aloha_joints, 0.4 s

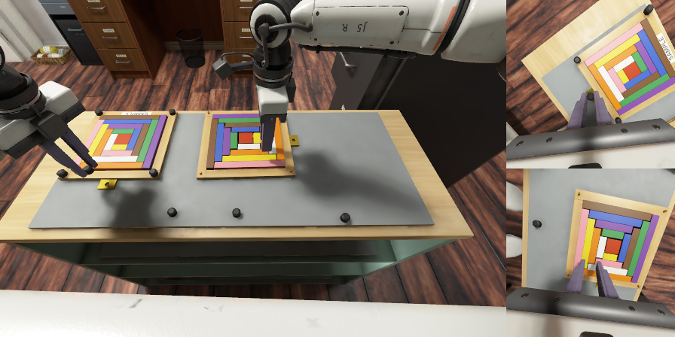R joints 100 11 -103 79 -79 80 -30, 498 -19 73, 1 0 -100, 100 9 1, 26. L joints 83 73 -80 114 85 -96 -73, 404 374 82, 3 8 -100, 92 -40 -1, 17. Torso joints 303. Base. Head 2 55. Camera 142 2 461, 58 2 -82, 3 -100 0
[1.456, 1.283, -1.399, 1.993, 1.489, -1.672, -1.276, 0.13, 1.740, 0.194, -1.802, 1.373, -1.374, 1.404, -0.515, 0.21, 0.303, 0.000, 0.000, 0.000, 0.029, 0.958]

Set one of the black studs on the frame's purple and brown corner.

[1.470, 0.952, -1.396, 1.748, 1.446, -1.700, -1.246, 0.00, 1.803, 0.406, -1.842, 1.708, -1.383, 1.370, -0.433, 0.21, 0.302, 0.000, 0.000, 0.000, 0.030, 0.958]
